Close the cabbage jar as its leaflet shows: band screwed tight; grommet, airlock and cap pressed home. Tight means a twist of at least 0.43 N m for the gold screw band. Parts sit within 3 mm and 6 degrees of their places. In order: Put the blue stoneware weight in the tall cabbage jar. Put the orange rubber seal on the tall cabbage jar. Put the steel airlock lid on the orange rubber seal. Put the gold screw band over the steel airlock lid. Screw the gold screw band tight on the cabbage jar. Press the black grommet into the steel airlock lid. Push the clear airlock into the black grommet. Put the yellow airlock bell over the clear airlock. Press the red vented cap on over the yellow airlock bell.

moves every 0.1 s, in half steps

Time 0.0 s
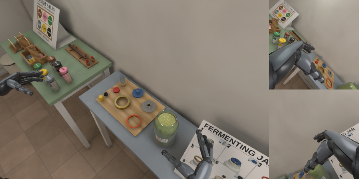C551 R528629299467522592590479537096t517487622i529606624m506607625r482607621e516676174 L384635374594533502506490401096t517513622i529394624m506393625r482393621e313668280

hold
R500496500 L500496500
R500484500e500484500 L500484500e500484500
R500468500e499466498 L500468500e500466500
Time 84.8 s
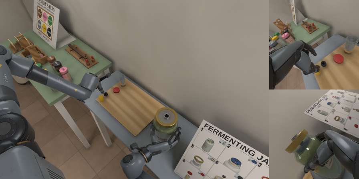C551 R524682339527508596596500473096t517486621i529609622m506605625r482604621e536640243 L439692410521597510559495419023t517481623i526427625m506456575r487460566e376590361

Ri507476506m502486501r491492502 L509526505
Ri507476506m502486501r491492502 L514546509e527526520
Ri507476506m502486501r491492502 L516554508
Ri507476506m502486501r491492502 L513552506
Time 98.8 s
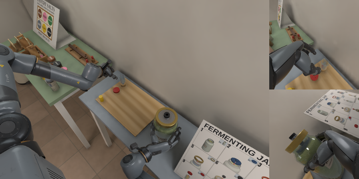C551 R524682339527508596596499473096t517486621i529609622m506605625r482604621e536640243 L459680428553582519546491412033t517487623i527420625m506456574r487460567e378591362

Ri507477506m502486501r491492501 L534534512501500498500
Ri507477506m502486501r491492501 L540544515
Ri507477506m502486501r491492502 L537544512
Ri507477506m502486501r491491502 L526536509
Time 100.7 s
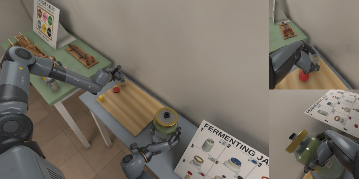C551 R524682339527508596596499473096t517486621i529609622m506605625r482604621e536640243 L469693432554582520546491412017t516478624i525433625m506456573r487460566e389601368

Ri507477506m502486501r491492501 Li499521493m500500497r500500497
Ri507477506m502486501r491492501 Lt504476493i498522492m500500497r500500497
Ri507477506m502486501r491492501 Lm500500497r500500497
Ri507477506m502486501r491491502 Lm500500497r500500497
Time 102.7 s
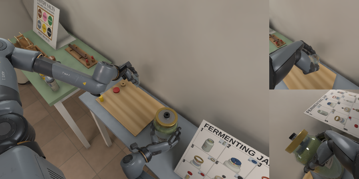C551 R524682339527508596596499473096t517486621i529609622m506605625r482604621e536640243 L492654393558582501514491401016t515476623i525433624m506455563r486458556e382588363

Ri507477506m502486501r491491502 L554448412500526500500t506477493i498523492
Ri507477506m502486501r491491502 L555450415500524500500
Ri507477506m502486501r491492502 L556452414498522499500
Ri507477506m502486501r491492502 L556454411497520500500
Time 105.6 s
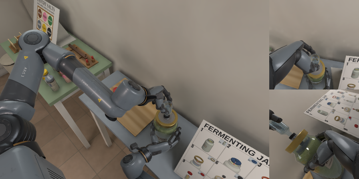C551 R524682339527508596596499473096t517486621i529609622m506605625r482604621e536640243 L524643343551584479474492404016t517476623i525433625m506455563r486458556e413587370

Ri507477506m502487501r491491502 L500504500
Ri507477506m502487501r491491502 L500500500
Ri507477506m502487501r491491502
Ri507477506m502487501r491491502
Ri507477506m502487501r491492502
Ri507477506m502487501r491492502
Ri507477506m502487501r491492502
Ri507477506m502487501r491492502 Lt502478494
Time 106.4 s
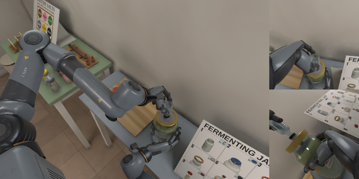C551 R524682339527508596596499473096t517486621i529609622m506605625r482604621e536640243 L524643343551584479474492404016t517476623i525433625m506455563r486458556e413587370

Ri507478506m502487501r491492502 L500502500
Ri507478506m503487501r491492502 L500508500
Ri507477506m503486501r491492502 L500512500
Ri507477506m503486501r491492502 L499512502
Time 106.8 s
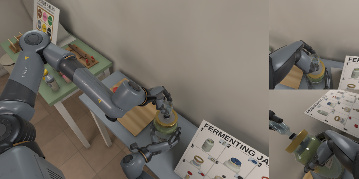C551 R524682339527508596596499473096t517486621i529609622m506605625r482604621e536640243 L524644343551583479474492404016t516476623i525433625m506455563r486458556e413587370

Ri507477506m503486501r491492502 L499512502500500503500
Ri507477506m503486501r491492501 L500512500
Ri507477506m503486501r491492501
Ri507477506m503486501r491492501
Ri507477506m503486501r491491502
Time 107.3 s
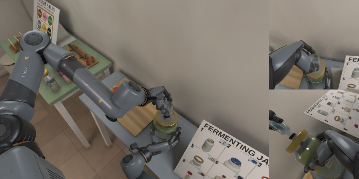C551 R524682339527508596596499473096t517486621i529609622m506605625r482604621e536640243 L524644343551584479474492404016t516477623i525433625m506455563r486458556e414587370

Ri507477506m503486501r491491502
Ri507477506m503486501r491491502
Ri507477506m503486501r491491502
Ri507477506m503486501r491491502
Ri507477506m503486501r491491502
Ri507477506m503486501r491491502 Lt502482496i498519494
Ri507477506m503486501r491491502 Lt501493499i500507498
Ri507478506m503486501r491491502 L500510500t500501500i500499500
Ri507478506m503486501r491491502 Lt500501500i500499500
Ri507478505m503486500r491491502 L500506500t500501500i500499500
Ri507478505m503486500r491491502 Lt500502500i500498500
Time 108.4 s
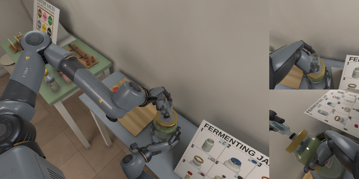C551 R524682339527508596596499473096t517487621i529607623m506606624r482605621e536640243 L524645343550584479474492404020t516479623i526431625m506455563r486458556e414587370

Rt500532503i507479505m503486501r491491502 L500498500t500505500i501495500m500500501r500500501
Ri506480505m503485501r491490502 Lt500510500i501489500m500501505r500501505
Ri506479505m503485501r491490502 L501494498t500507500i501491500m500500506r500503506
Ri506479505m503485501r491490502 L501486498m500500506r500502507
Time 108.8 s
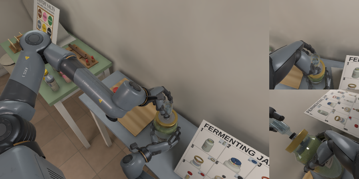C551 R523682339527508596596499473096t517487622i529607623m506606624r482605621e536640243 L524644343550584479474492404033t516487623i527420625m506456568r487460562e414587370

Ri506479505m503485501r491490502 L500476500i500499500m500500506r500501505
Ri506479505m503485501r492490502 L500460500m500501505
Ri506479505m503485501r492490502 L496448502500498500500r500500502
Ri506479505m503485501r492490502 L470464517500492500500m500500502
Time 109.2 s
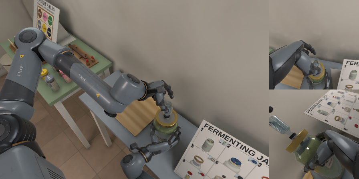C551 R523682339527508596596499473096t517487622i529607623m506606624r482605621e536640243 L523635344551584480475492403033t516488623i527420625m506457574r487460566e412584369

Ri506479505m503485501r492490502 L440488531499484502500
Ri506479505m503485501r492490502 L445504529497486500500
Ri506479505m503485501r492490502 L468508517500492500500
Ri506479505m503485501r492490502 L485510508
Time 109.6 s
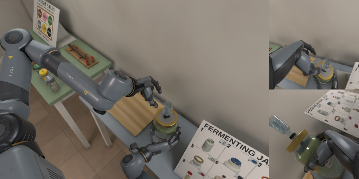C551 R523682339527508596596499473096t517487622i529607623m506606624r482605621e536640243 L513635349552584484483491402033t516488623i527420625m506456575r487460567e402584368

Ri506479505m503485501r492490502 L489510504499498502500e488526505
Ri506479505m503485501r492490502 L486508507499496502500e488552511
Ri506479505m503485501r492490502 L487510503e493576515
Ri506479505m503485501r492490502 L489510501e494600513
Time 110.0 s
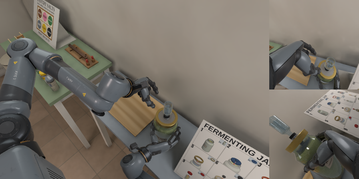C551 R523682339527508596596499473096t517487622i529607623m506606624r482605621e536640243 L510637350551584484485491402033t516488623i527420625m506456575r487460567e399594370

Ri506479505m503484501r492490502e500500500 L487508510501496498500e492612506
Ri506479505m503484501r492490502 L483508514501494498500e494602498
Ri506479505m503485501r492490502 L483508512500494500500e495586493
Ri506480505m503485501r492490502 L485508509500494500500e498578490
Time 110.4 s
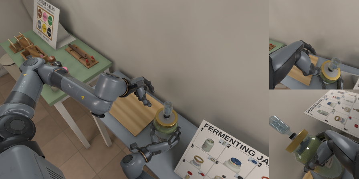C551 R523682339527508596596499473096t517487622i529607623m506606624r482605621e536640243 L506639353552584486489491401033t516488623i527420625m506456575r487460567e397615370

Ri506480505m503484501r492490502 L486510507500496500500e501576486
Ri506480505m503484501r492490502 L484510507500496500500e499588479
Ri506480505m503484501r492490502 L469518516501492498500e505646447
Ri506480505m503484501r492490502 L451526527501486498500e508688405
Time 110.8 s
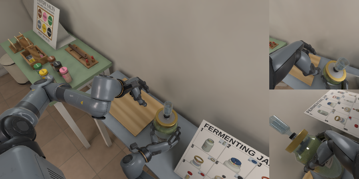C551 R523682339527508596596499473096t517487622i529607623m506606624r482605621e536640243 L500642356553584489494491401033t516488623i527420625m506456575r487460567e397638364

Ri506480505m503484501r492490502 L441532534500482500500e511678377
Ri506480505m503484501r492490502 L431538536500480500500e513652352
Ri506480505m503484501r492490502 L420544543502478501500e515628331
Ri506480505m503484501r492490502 L411550548500476503500e517596322
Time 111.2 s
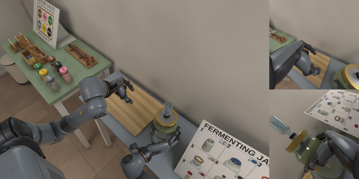C551 R523682339527508596596499473096t517487622i529607623m506606624r482605621e536640243 L483651365554584496509489401033t516488623i527420625m506456575r487460567e399673333

Ri506480505m503484501r492490502 L404552550500474503500e518562331
Ri506480505m503484501r492490502 L401554553502472501500e509534354
Ri506480505m503484501r492490502 L400556555502472501500e490514393
Ri506480505m503484501r492490502 L399556556500472503500e449500439
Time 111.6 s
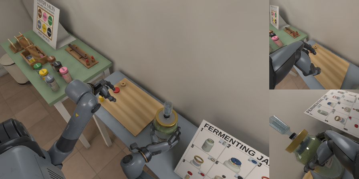C551 R523682339527508596596499473096t517487622i529607623m506606624r482605621e536640243 L461664377553585505528488405033t516488623i527420625m506456575r487460567e401682301

Ri506480505m503484501r492490502 L399554556502474501500e400486480
Ri506480505m503484501r492490502 L402554556502474501500e378472497
Ri506480505m503484501r492490502 L400554555502474501500e408474486
Rt499532503i506480505m503484501r492490502 L407552553500474500500e453484472
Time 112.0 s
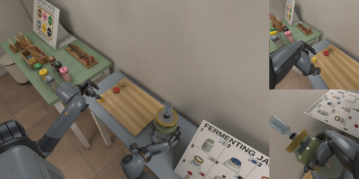C551 R523682339527508596596499473096t517487622i529607623m506606624r482605621e536640243 L438676390550585516546489412033t516488623i527420625m506456575r487460567e380677297

Ri506480505m503484501r492490502 L418554549500474500500e480492473
Ri506480505m503484501r492490502 L439556543500478503500e480490486
Ri506480505m503484501r492490502 L476556532e490494497
Ri506480505m503484501r492490502 L502544520e501500498
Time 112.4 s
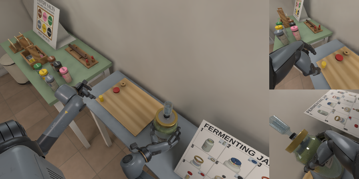C551 R523682339527508596596499473096t517487622i529607623m506606624r482605621e536640243 L428686398547586521557489418033t516488623i527420625m506456575r487460567e375675294

Ri506480505m503484501r492490502 L508522506e504504498
Ri506480505m503484501r492490502 Le501502498
Ri506480505m503484501r492490502
Ri506480505m503484501r492490502
Ri506480505m503484501r492490502
Ri506480505m503484501r492490502
Ri506480505m503484501r492490502
Ri506480505m503484501r492490502 L503498500
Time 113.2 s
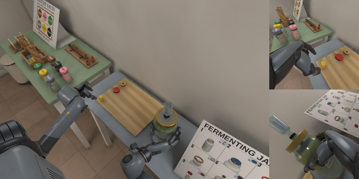C551 R523682339527508596596499473096t517487622i529607623m506606624r482605621e536640243 L428689399547585521557489418033t516488623i527420625m506456575r487460567e376676294

Ri506480505m503484501r492490502
Ri506480505m503484501r492490502
Ri506480505m503484501r492490502
Ri506480505m503484501r492490502 L502502501t501498500i500502500
Ri506480505m503484501r492490502 L511518506501500498500t500495500i499505500
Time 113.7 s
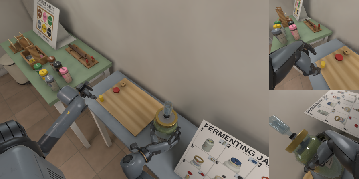C551 R523682339527508596596499473096t517487622i529607623m506606624r482605621e536640243 L429689399547585522557489418031t517487623i526421625m506456575r487460567e376676294

Ri506480505m503484501r492490502 L521538512
Ri506480505m503484501r492490502 L527546515501500498500t500496500i500505500
Ri506481505m503484501r492490502 L528544513t500497500e503502513
Ri506481505m503484501r492490502 L524538509i500503499e497498513
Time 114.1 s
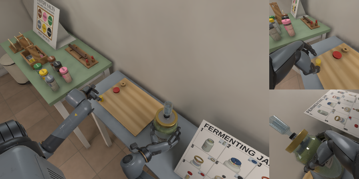C551 R523682339527508596596499473096t517487622i529607623m506606624r482605621e536640243 L434699402548585522557489418024t517482623i526427625m506456575r487460567e378677296

Ri506480505m503484501r492490502 L515528507t500491499i499509498m500500498r500499498e502500507
Ri506480505m503484501r492490502 L510514503t500501500i500500501m500500499r500499500e504502501
Ri506480505m503484501r492490502 Lt501496500i500504500r500500499
Ri506481505m503484501r492490502 Lt500503501i500496501m500500501r500500501
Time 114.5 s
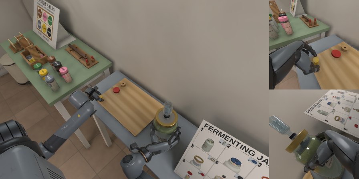C551 R523682339527508596596499473096t517487622i529607623m506606624r482605621e536640243 L436702403548585522557489418018t517478623i525431625m506456574r487460566e379677297

Ri506481505m503484501r492490502
Ri506481505m503484501r492490502 Lt500502500r500500501
Ri506480505m503484501r492490502
Ri506480505m503484501r492490502 L500500500t500493500i499506500
Ri506480505m503484501r492490502 Lt500488500i499512500
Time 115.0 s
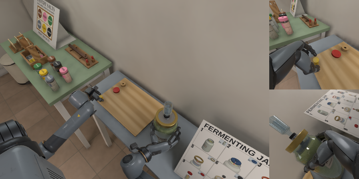C551 R523682339527508596596499473096t517487622i529607623m506606624r482605621e536640243 L436702403548585522557489418019t517478623i526429625m506456575r487460567e379677297

Ri506481505m503484501r492490502 Lt500496500i500504499
Ri506481505m503484501r492490502 Li500502500
Ri506481505m503484501r492490502 Lt500499499i499505499
Ri506480505m503484501r492490502 Lt501492499i499510498m500500498r500500498
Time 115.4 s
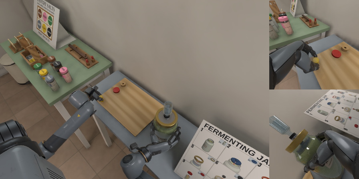C551 R523682339527508596596499473096t517487622i529608623m506606624r482605621e536640243 L436702403548585522557489418011t517473623i525436625m506456575r487460567e379677297

Ri506480505m503484501r492490502 Lt501488497i499514496m500500497r500500497
Ri506481505m503484501r492490502 Lt501487497m500500497r500500497
Ri506481505m503484501r492490502 Lt502487497i499513496m500500497r500500497
Ri506481505m503484501r492490502 Lm500500497r500500497
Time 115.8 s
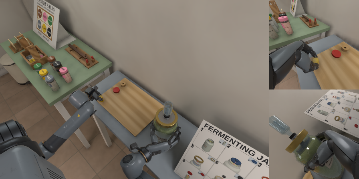C551 R523682339527508596596499473096t517487622i529607623m506606624r482605621e536640243 L436702403548585522557489418008t515472623i525439625m506456571r487459563e379677297

Ri506481505m503484501r492490502 Lm500500497r500500497
Ri506481505m503484501r492490502 Lm500500497r500500497
Ri506481505m503484501r492490502
Ri506481505m503484501r492490502 L500496500m500500497r500499497
